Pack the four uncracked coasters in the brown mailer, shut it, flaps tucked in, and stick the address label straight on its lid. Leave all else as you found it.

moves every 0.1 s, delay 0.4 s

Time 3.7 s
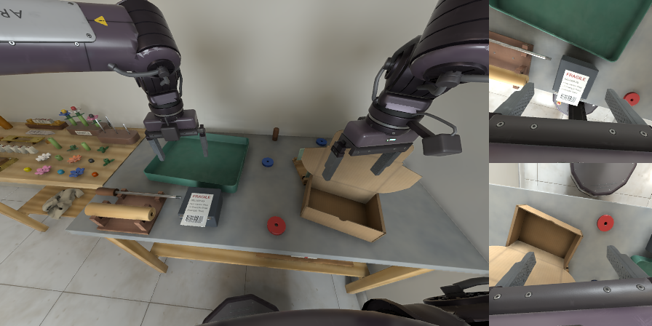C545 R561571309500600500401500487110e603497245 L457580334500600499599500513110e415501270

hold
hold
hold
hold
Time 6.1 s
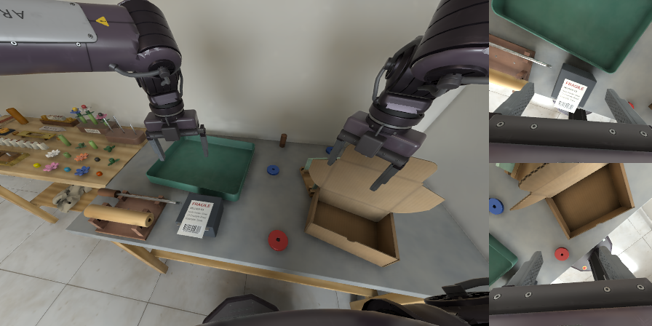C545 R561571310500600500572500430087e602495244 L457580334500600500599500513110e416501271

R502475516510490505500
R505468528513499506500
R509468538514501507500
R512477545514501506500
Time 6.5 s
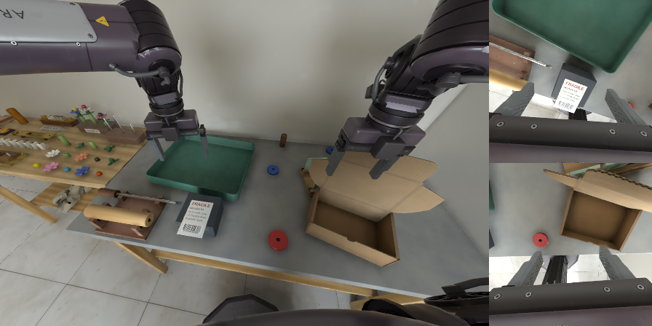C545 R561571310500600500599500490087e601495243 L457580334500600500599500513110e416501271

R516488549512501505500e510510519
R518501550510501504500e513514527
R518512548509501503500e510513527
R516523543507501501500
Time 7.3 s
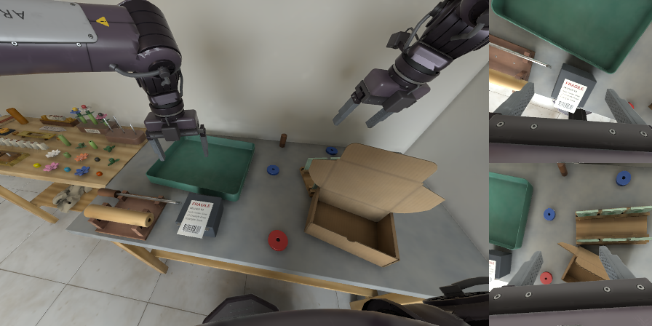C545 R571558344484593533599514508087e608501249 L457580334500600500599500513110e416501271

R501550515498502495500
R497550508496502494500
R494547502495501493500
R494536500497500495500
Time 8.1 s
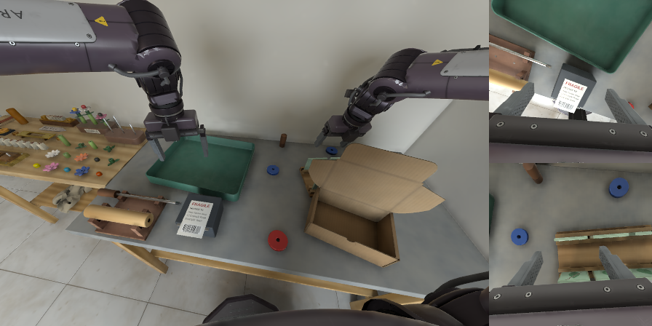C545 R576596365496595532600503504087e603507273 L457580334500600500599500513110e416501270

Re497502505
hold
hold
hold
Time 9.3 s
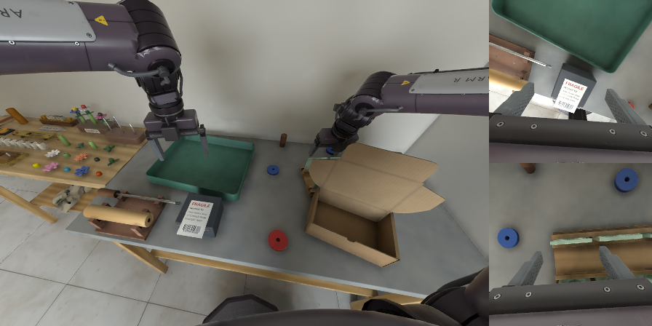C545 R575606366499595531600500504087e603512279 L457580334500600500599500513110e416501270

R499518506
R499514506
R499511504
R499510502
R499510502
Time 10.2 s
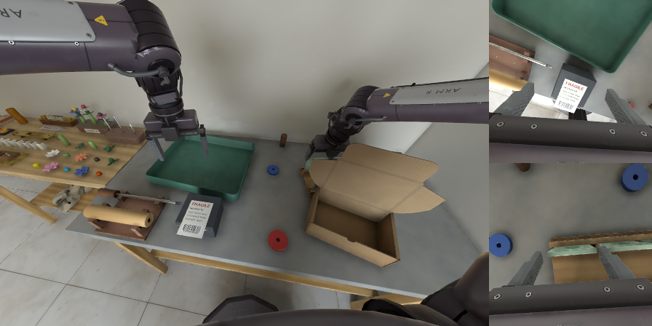C545 R575615370499595531600500503087e601516284 L457580334500600500599500513110e416501270

R499499498500500500494
R500498499
hold
hold
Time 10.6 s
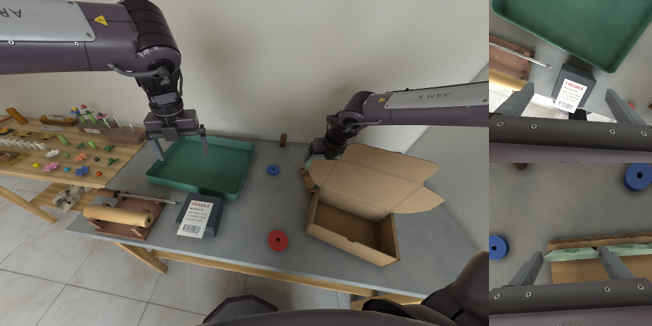C545 R575618371499595531600500503087e600517286 L457580334500600500599500513110e416501270

hold
R499499499500500500494
hold
R499499498500500500494
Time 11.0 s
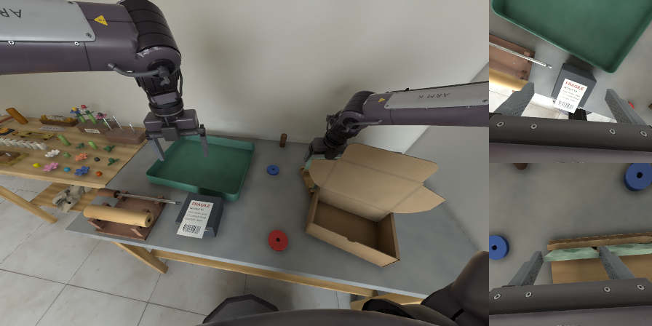C545 R575618371499595531600500503086e600517286 L457580334500600500599500513110e416501270

hold
hold
hold
hold
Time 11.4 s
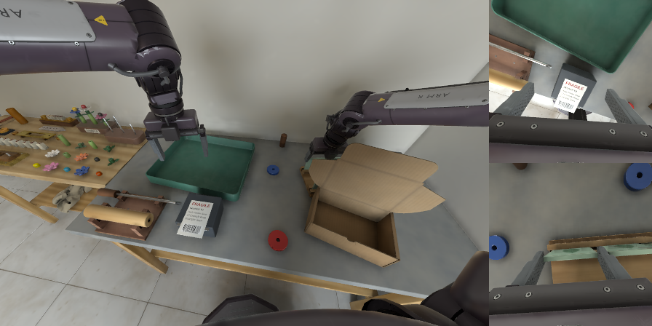C545 R575618371499595530600500503080e600517286 L457580334500600500599500513110e416501270

hold
R499499499
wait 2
R499487498
R499474498
R499461499e501491492
R498453498e503493491
R496449495500497500500e501489489
R494451492500493501500
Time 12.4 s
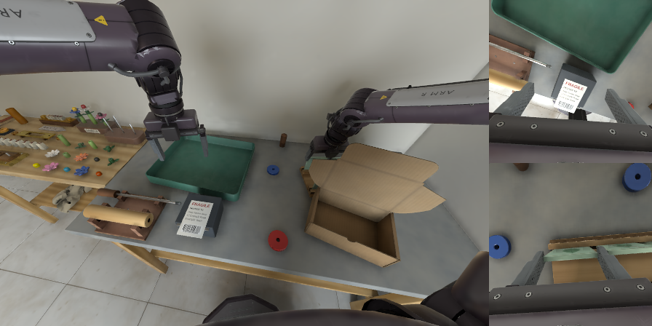C545 R575617371499595530600500503080e600516285 L457580334500600500599500513110e416501270

R490457486500488503500
R487463480500484504500
R485465476501483504500
R483465474501483504500
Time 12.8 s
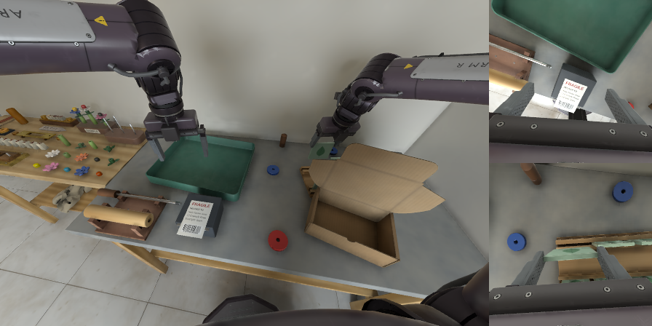C545 R575598370498595530600500505080e602512280 L457580334500600500599500513110e416501270

R481465472501482504500
R481466469501482504500
R480467464502483505500
R479470460502483505500
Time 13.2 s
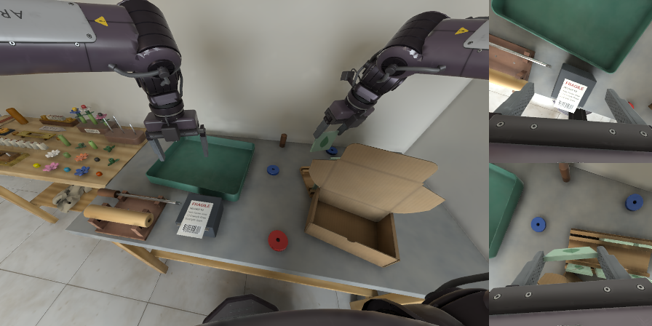C545 R569579361485594529595506530080e605507270 L457580334500600500599500513110e416501270

R481479455503484505500
R484489451503485505500
R492505451503486504500
R498517456503487504500
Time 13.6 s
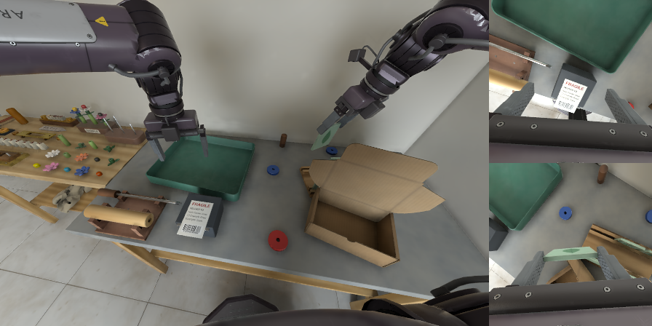C545 R560564347471592526583511554080e610506259 L457580334500600500599500513110e416501270

R501517471503491503500
R503513486502495501500
R503511492500497500500
R502509492501498500500 L498500499
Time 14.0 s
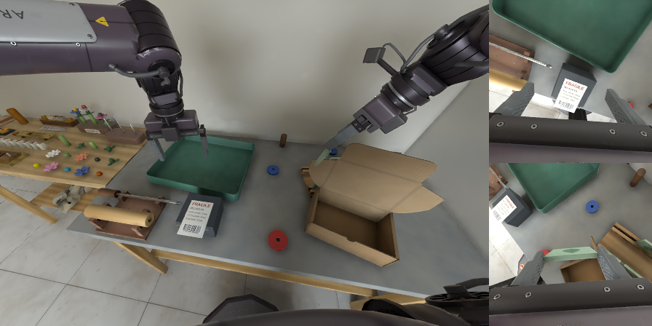C545 R555563327460588523568512572080e620516247 L457580334500600500599500513110e416501271

R503508491501498500500
R504509491501498501500
R504509491501497501500e504521501
R503509491501497500500e503508491
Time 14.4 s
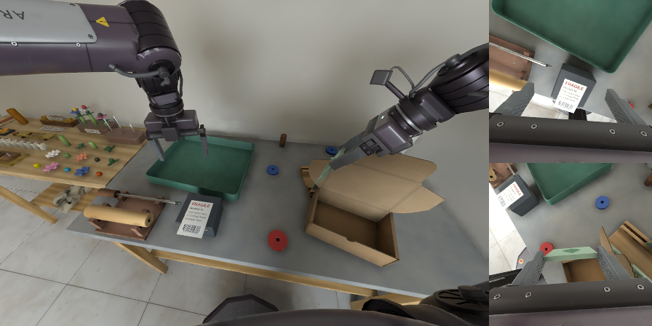C545 R557569320456587522562512578080e626531245 L457580334500600500599500513110e416502271

R505513490502497500500e501495475
R508518489503496501500e499487461
R511521487503496501500e495485460
R512522487503496501500
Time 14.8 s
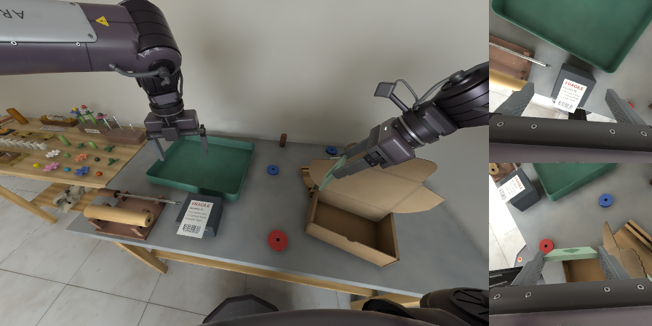C545 R558572317454586522558511581080e628542246 L457580334500600500599500513110e416501271

R517529488504495501500
R522536487506494501500
R523537488506495501500
R522533489505496500500
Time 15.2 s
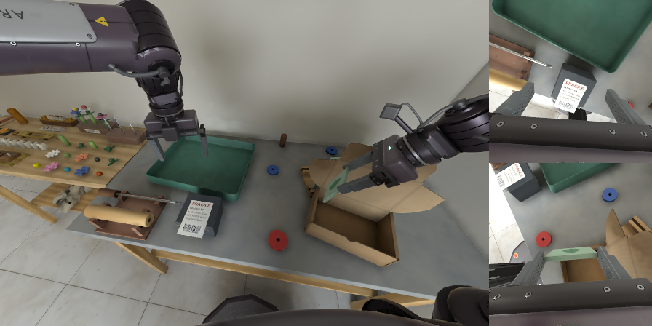C545 R562581313452585522553508584080e628538232 L457580334500600500599500513110e416502271

R514520493503498499500
R504507497
R499500498500500500500
hold
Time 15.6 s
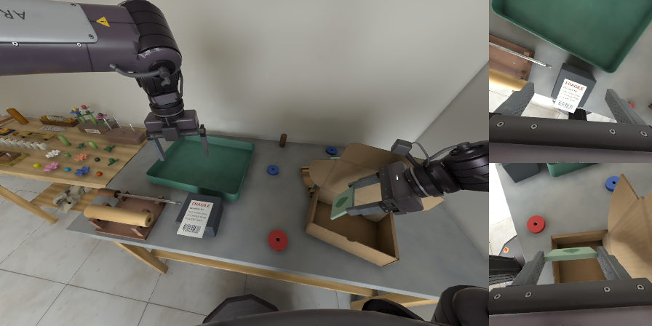C545 R572597309448582525546502589080e623533216 L457580334500600500599500513110e416502271

R499500499
R500511501
R501524503
R502530505
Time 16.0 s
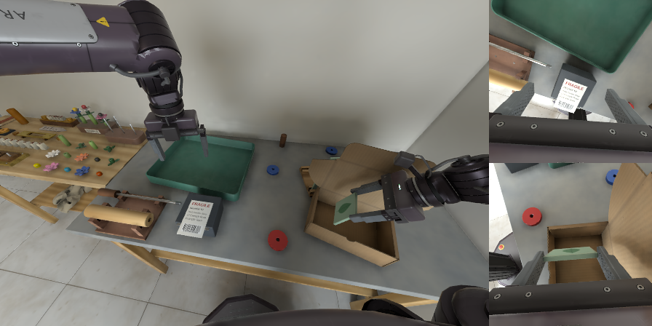C545 R574600307448581526545500589080e622532213 L457580334500600500599500513110e416502271

R502530505501499500500
R501527503
R502524502500500499500
R505519499499500497500
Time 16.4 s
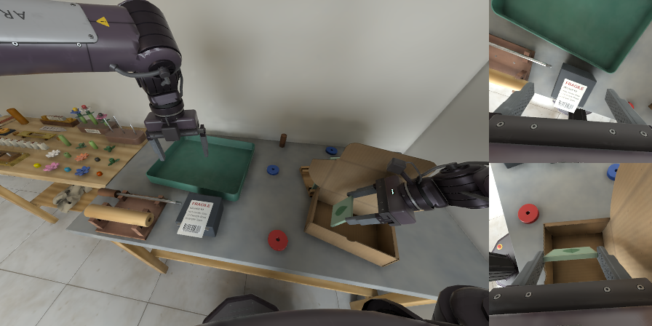C545 R575608309448581526545501589080e623532216 L457580334500600500599500513110e416502271

R508513495498500495500e502504508
R513511492496500492500e502503506
R517515489494500488500
R516518490494500487500
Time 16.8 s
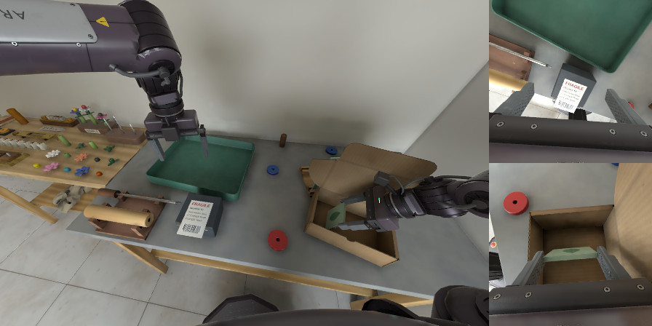C545 R576620311448582525544500590080e625534222 L457580334500600500599500513110e416502271

R514518491494500487500
R512519493494500488500
R509519494494500489500
R506516495496500490500
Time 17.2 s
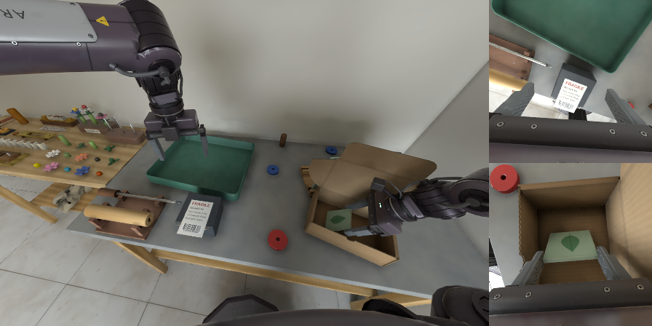C545 R582625308460589520544500590080e626534225 L457580334500600500599500513110e416501271

R503513496497500492510
R501507498498500496509
hold
hold
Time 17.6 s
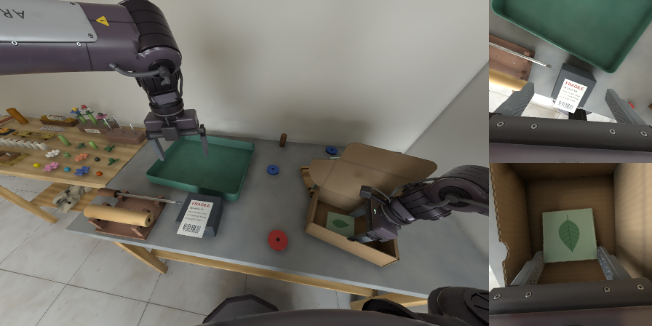C545 R587634305475596512544500590080e627535231 L457580334500600500599500513110e416501271

hold
hold
hold
hold
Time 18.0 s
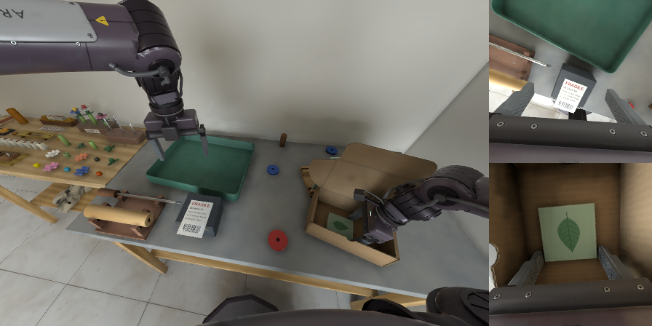C545 R588637305480597510544500590090e628537235 L457580334500600500599500513110e416501271

R499483498
R498466497
R498458497
R497457497500502501500e498498489
R493459498500507504500e498499487
R489460499501511507500e497499484
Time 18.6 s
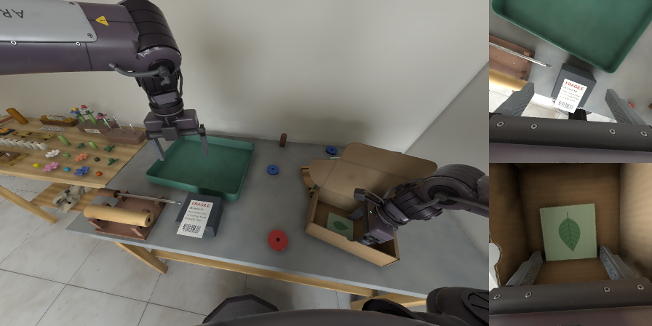C545 R588634304480597510544500590089e627537233 L457580334500600500599500513110e416501271

R488461500502514509500
R488460501502515509500
R489458501501515509500
R490456502500515509500e497499490
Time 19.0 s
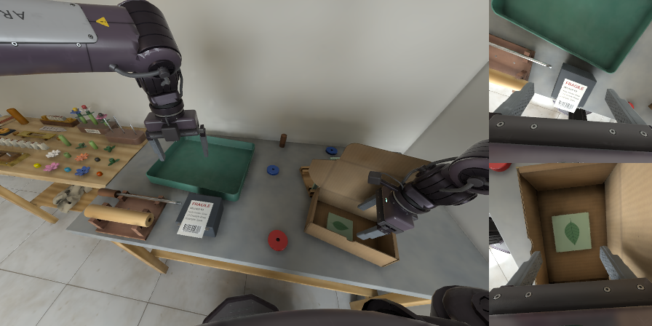C545 R586616304478597512549501587089e626534227 L457580334500600500599500513110e416502271

R492453503499515509500e496493492
R495450505499516509500e493486492
R499449506499516508500e491481494
R504449508498514507500e492478498
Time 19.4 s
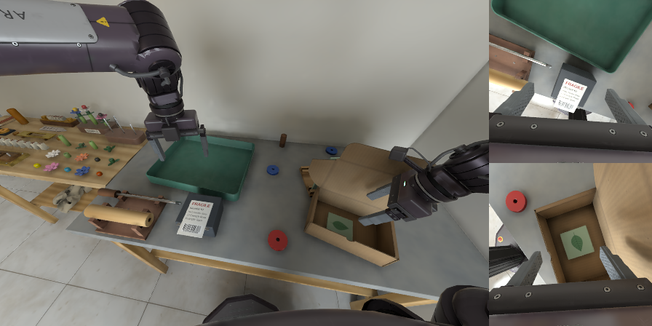C545 R582600305470593519564505576089e624534218 L457580334500600500599500513110e416502271

R510451511498513507500e492477505
R516455514497513506500e488470506
R524462519496513504500e486466512
R531471523496512502500e487468520
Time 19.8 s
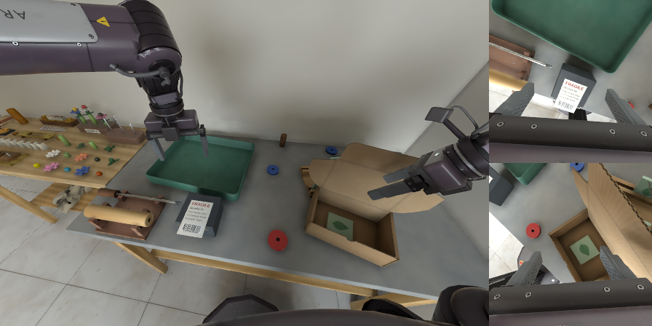C545 R580576307463589527581517556089e621529214 L457580334500600500599500513110e416501271

R537487526496511501500
R540503527496510500500
R537519526496509498500
R533530524495508497500
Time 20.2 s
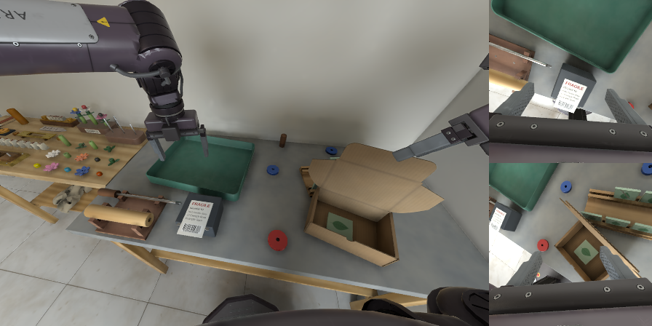C545 R587556314461587531589526537089e616516217 L457580334500600500599500513110e416502271

R528537521495507496500
R524541520495506494500
R520544518495505493500
R517546516495504492500
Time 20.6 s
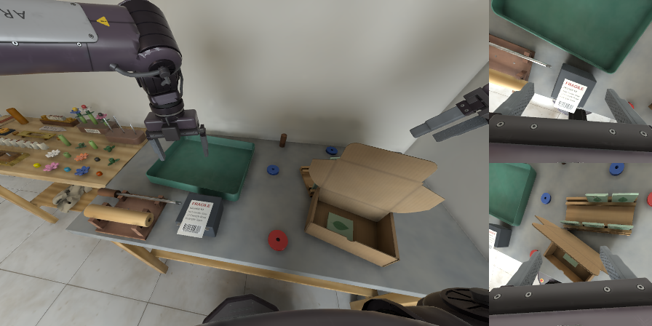C545 R602555324465588531593529523089e613507228 L457580334500600500599500513110e416501271

R515548515495504490500
R513548514496503489500
R510547512496502488500
R508544510496502489500
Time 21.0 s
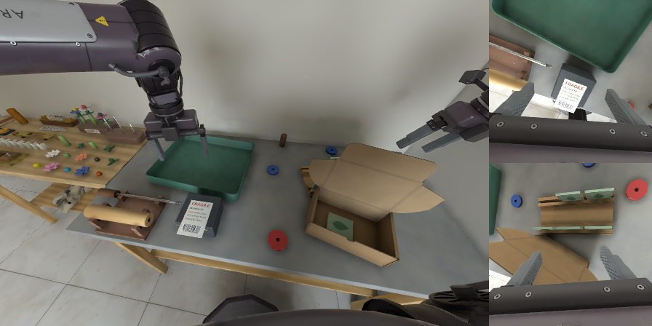C545 R615574335475594525597523510089e614508241 L457580334500600500599500513110e416501271

R504534507497501492500
R502523503499500495500
R500517501
R499514500
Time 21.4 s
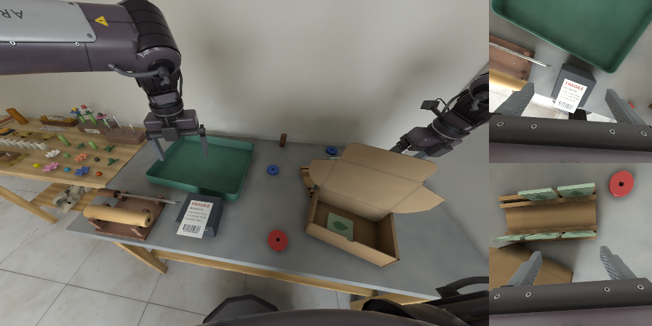C545 R622595342491598518600508505089e614511255 L457580334500600500599500513110e416501271

R499507500
R499502499
R499499499
hold
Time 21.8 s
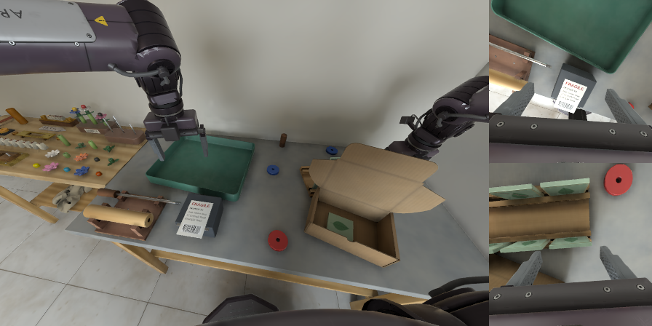C545 R623607345499599515600500504089e614514261 L457580334500600500599500513110e416501270

hold
R500501498
R501504499
R501509500
R500512501
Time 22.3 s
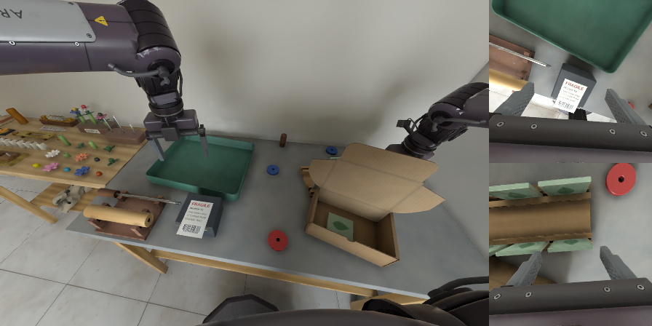C545 R623610345499599515600500504089e615515262 L457580334500600500599500513110e416501270

R499514501
R499513500
R499508499
hold
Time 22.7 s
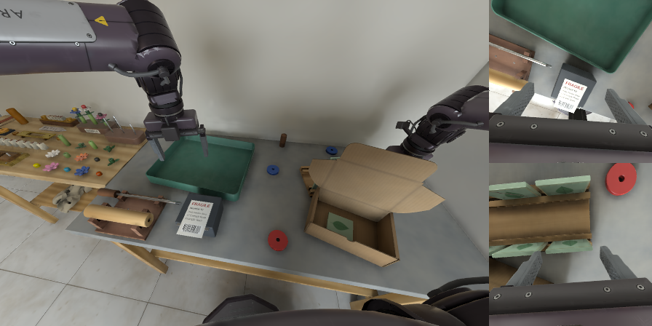C545 R624613346499599515600500504089e615516263 L457580334500600500599500513110e416501271

hold
R499498499500500500494
hold
hold
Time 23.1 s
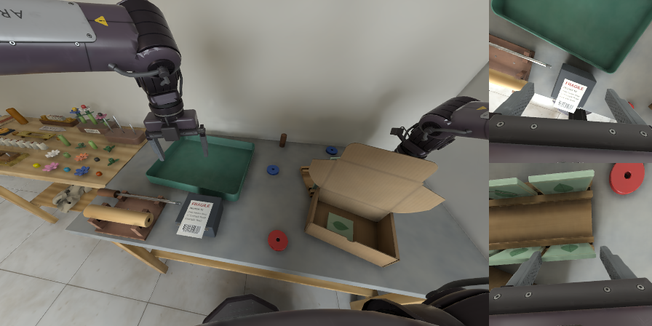C545 R624618346499599515600500504089e615518265 L457580334500600500599500513110e416501270

hold
hold
R499499498500500499494
hold
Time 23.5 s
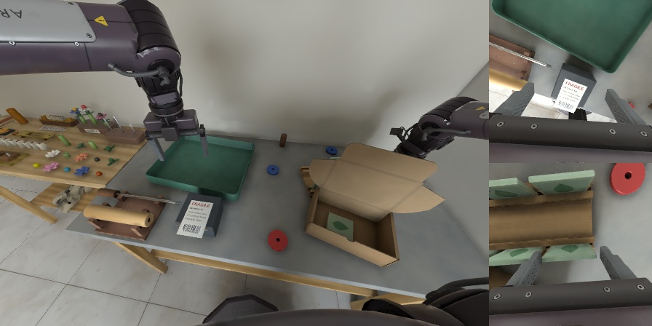C545 R624618346499599515600500504089e615518265 L457580334500600500599500513110e416501270

R500499498500500500494
hold
hold
hold
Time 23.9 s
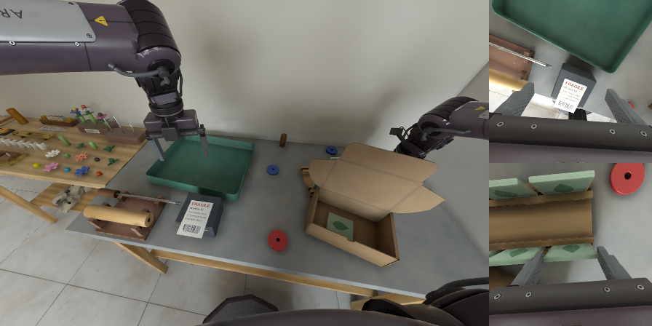C545 R624618346500599515600500504080e615518266 L457580334500600500599500513110e416501270

hold
R499487499
R499474499
R498462498
R498454498
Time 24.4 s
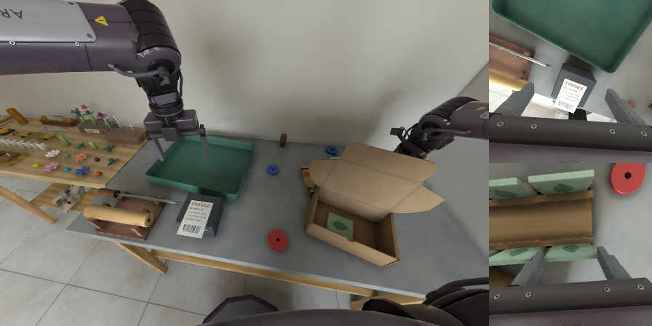C545 R624618346499599515600500504080e615518265 L457580334500600500599500513110e416501270

R496450498501499501500
R493449497503497503500
R487450494506494507500
R481452491509492509500
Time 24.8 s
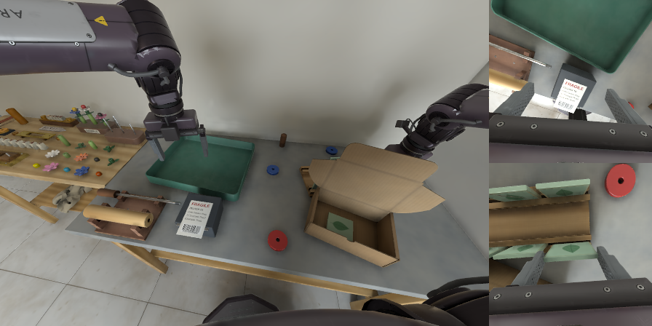C545 R624609346500599515600500504080e614514263 L457580334500600500599500513110e415501270

R478453488510490509500
R478453486509490508500
R478453485509490507500
R479454483509490506500
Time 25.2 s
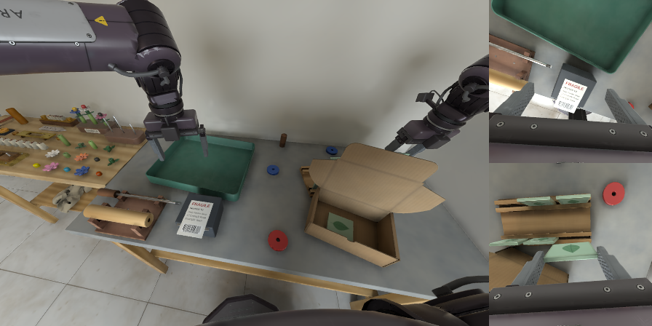C545 R621587345493598520599505509080e611507255 L457580334500600500599500513110e416501270

R479455480509490505500
R479457477508490505500e501503475
R479460472508490504500
R478465469507490503500
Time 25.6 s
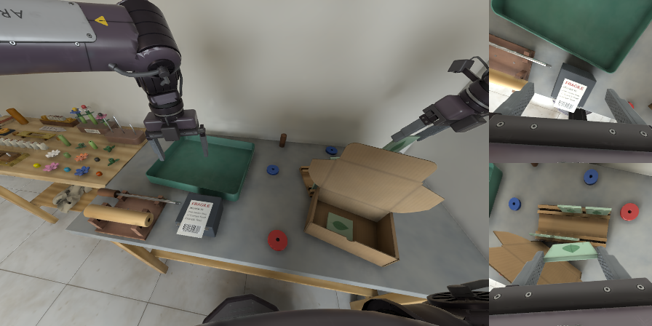C545 R611566340478592532596515525080e613506240 L457580334500600500599500513110e416501271

R476473464507489501500
R474485461506489501500
R475505462505489500500
R476523467505488499500
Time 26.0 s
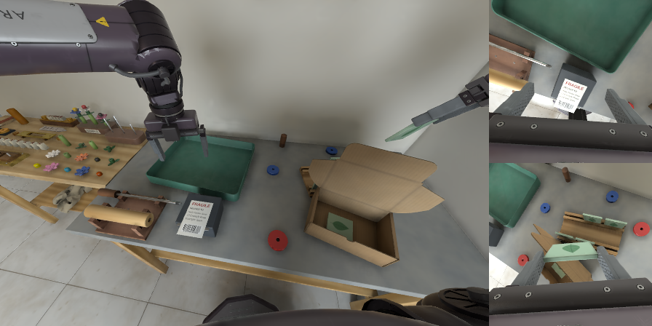C545 R603548330466585540590517541080e613508227 L457580334500600500599500513110e416502271

R479537476504488498500
R483544484503489497500
R484547490502489497500
R485548493501489496500
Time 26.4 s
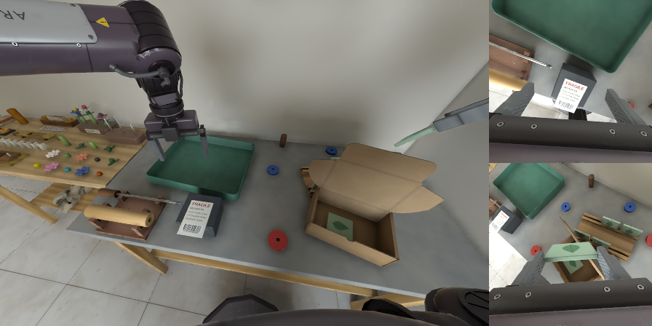C545 R594541316459581542583513555080e613515212 L457580334500600500599500513110e416502271

R487548495501489495500
R488548497500488495500
R489548498499488495500
R490549500499489494500
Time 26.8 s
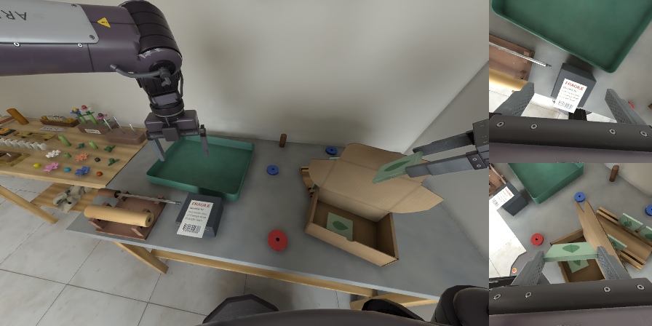C545 R584561307454580538570507571080e616528205 L457580334500600500599500513110e416502271

R491547501498489493500
R492541501498490493500
R495524500499494496500
hold
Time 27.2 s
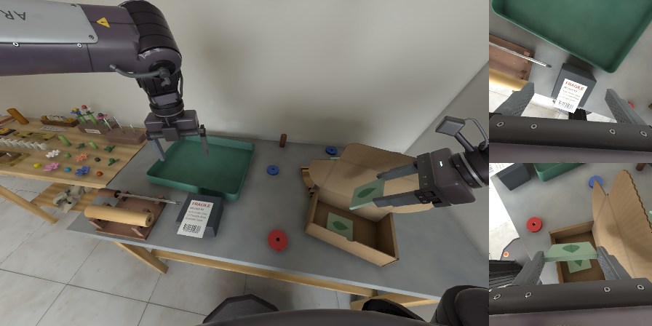C545 R579583306454584529557502582080e619529208 L457580334500600500599500513110e416502271

hold
hold
R501514502
R502529505
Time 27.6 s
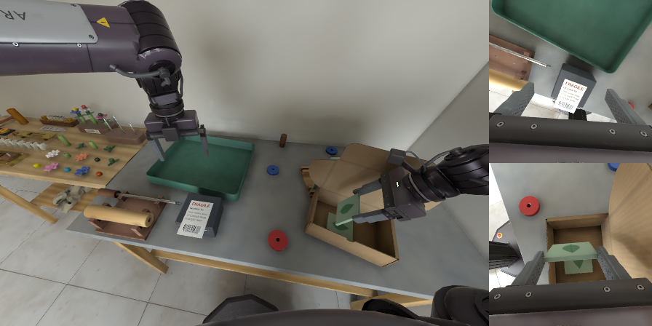C545 R576601307458588521545500589080e622528217 L457580334500600500599500513110e416502271

R503534506
R503532505e506509517
R502526502500500499500e506509514
R504519499500500498500
